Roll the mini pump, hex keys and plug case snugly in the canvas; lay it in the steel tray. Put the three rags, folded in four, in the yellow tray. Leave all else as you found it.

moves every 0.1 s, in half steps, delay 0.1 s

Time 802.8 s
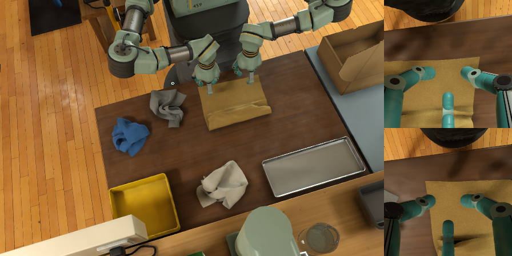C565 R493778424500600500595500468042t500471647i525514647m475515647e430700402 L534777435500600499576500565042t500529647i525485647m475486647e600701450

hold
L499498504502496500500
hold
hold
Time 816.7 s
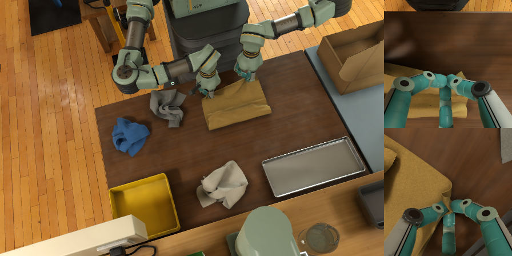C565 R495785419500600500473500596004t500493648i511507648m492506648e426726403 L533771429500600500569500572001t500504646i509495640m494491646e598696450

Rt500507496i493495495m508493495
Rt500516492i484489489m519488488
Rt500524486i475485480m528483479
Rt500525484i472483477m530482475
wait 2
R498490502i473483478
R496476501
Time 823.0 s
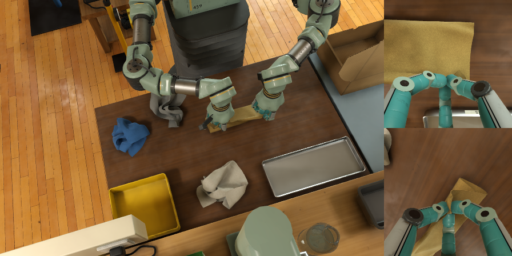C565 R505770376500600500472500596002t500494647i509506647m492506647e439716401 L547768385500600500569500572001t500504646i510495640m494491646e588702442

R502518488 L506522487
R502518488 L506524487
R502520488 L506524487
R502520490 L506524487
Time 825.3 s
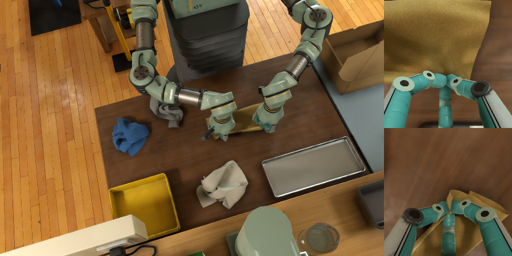C565 R506783372500600500473500596002t500494647i509506647m492506647e442726402 L548783380500600500569500572001t500504646i510494640m494491646e585713440

R497510506 L499508506
R497508506 L501508506
hold
hold
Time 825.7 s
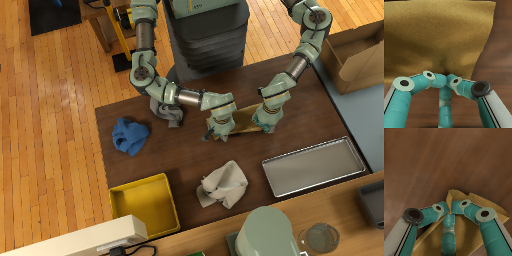C565 R506784372500600500473500596002t500494647i509506647m492506647e442727402 L548785381500600500569500572001t500504646i510494640m494491646e586714440

R498500502
hold
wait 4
R498498502494500499500t500522486i475484480m528483478 L500498502494500497500t500479487i488507493m523519481
R498498500488500496500t500511492i485490489m516490488 L500498502490500496500t500491493i493504499m512513490
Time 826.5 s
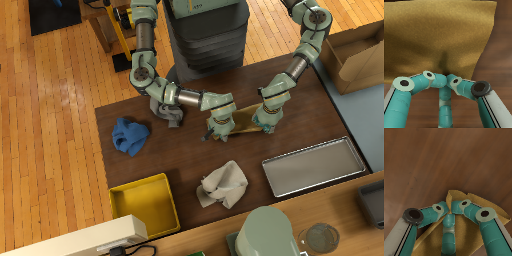C565 R506785373500600500473500596002t500494647i509506647m492506647e441727402 L548785381500600500569500572001t500504646i510494640m494491646e586715440

R498498500483500495500t500496498i499498498m500499497 L500496502485500495500t500506498i501499504m498504498
R498498500481500495500t500490499i506502500m493503499 L502496502483500495500t500513500i505497506m491500501
R500498502481500495500t500489500i506503500m493504499 L502496500481500495500t500513501i505496505m490499501
R500496502483500495500i507504501m493504501 L500496500481500495500t500510501i505497503m491498501
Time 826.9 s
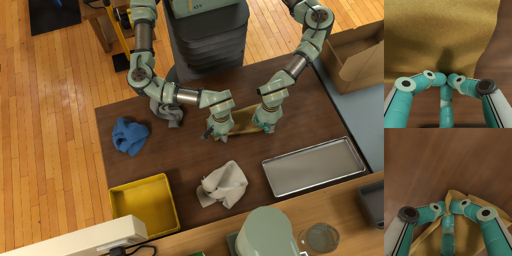C565 R506785372502600493473507596005t500489646i510505646m491505646e439728402 L548785380502600494570503572006t500510645i511494644m492493645e588714441

R502496502487500496500t500497501i503502501m497502501 Lt500503500i502499501m497499500
Rt500501501 L498498502
R500498502t500502499i497498499m503499499 Lt500499500m501500500
Rt500506497i492495496m508496496 Lt500498499i496502498m503501498
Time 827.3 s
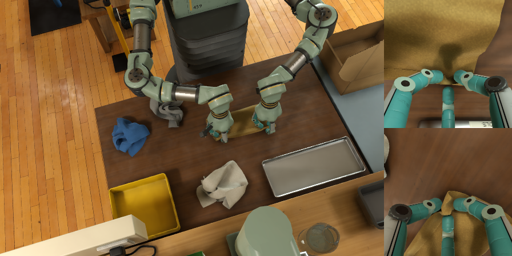C565 R506785372504599485473515595020t500482647i515509647m485509647e436729402 L549785380504599486570508571019t500518646i515492647m484491646e590714443

Rt500505498i493496497m506496497 Lt500495498i493504497m506503497
Rt500502500i496498499m503498499
Ri500500501m500500501
Ri501501501m499501501 Lm502501500
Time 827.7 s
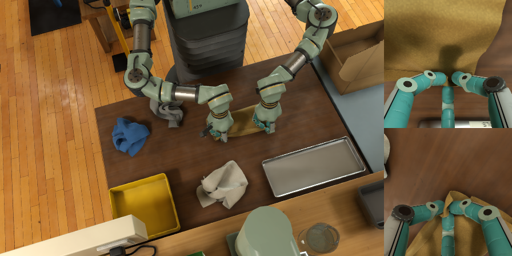C565 R506785372504599485473516595006t500487645i509505644m491505644e436729402 L549785380504599485570508571009t500514645i510495645m489494644e590714443

Ri501501501m499501501 Lt500504502i506496502m496497503
Ri501501501 Lt500504502m495497503
Rt500499501i502501501m498501501
hold
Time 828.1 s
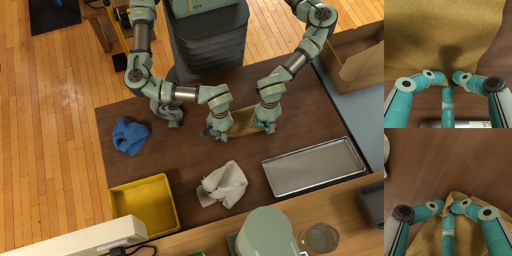C565 R506785372504599485473516595009t500486646i510506645m489506645e436729402 L549785380504599485570508571015t500516646i513492646m487492646e590714443

hold
Lt500502501i502499501m499499500
R500496498t500499500m499500501 L500498498t500504500i504498501m496498500
R501496494t500497500i504502501m497502501 L503498494t500505500
R502496490t500495500i506504501m494503501 L504498490i504498500
R504498488t500495500i506504500 L504498490
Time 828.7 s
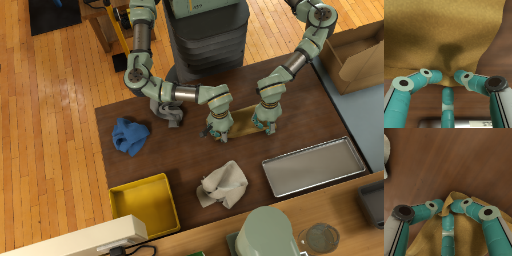C565 R506785371504599485473516595013t500484646i512507646m487507646e436729402 L549785379504599485570508571023t500520646i516491646m483490647e590714442

R504498488m496502500 L504498488t500500501i503498500
R504498488i502501500 L504498488
R504496488 L504498488
R502496488 L504498488i500500501
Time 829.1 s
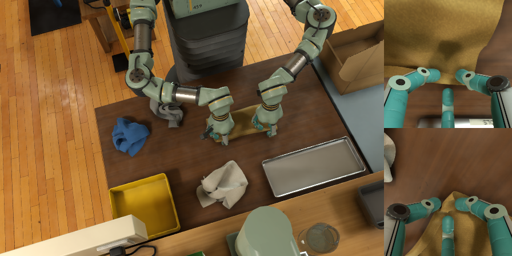C565 R506785369504599485473516595024t500479646i517510646m482510646e438729402 L549785377504599485570508571027t500521647i519489646m482489647e589714442

R502496488 L504498490i499500501
R502496488 L504498488
R504496487 L504500488t500500499i499500500
R504498487 L506500487i499500500
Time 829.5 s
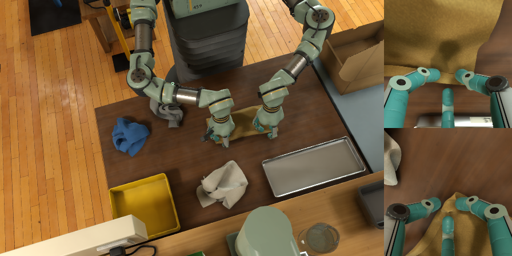C565 R507785367504599485473516595025t500479646i518510646m482510646e439729402 L550785375504599485570508571026t500521647i519490647m482489647e588715441

R503498484 L506500487
R503498484 L506498487
R503498484 L506498487
R503498484 L506498487
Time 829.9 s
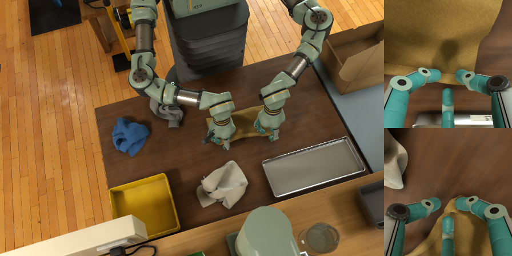C565 R507785364504599485473515595025t500479646i518510646m482510646e440729402 L551785373504599485570508571026t500521646i518490646m482489647e587715441

R503496484 L506498487i500499500
R503496482 L506498487
R503496482 L506498487
R503496482 L506496487
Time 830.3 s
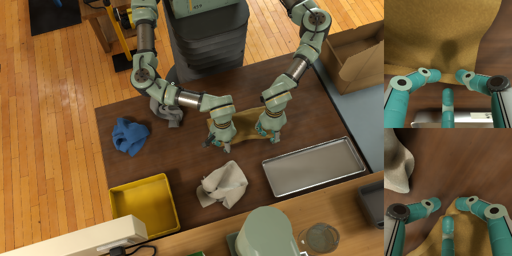C565 R508785362504599485473515595025t500479646i518511646m482510646e442729402 L552785371504599485570508571026t500521646i518490646m482489647e585716440

R502484486 L506484487
R502472488 L506472489
R502460488 L504460490
R502456490 L503454492
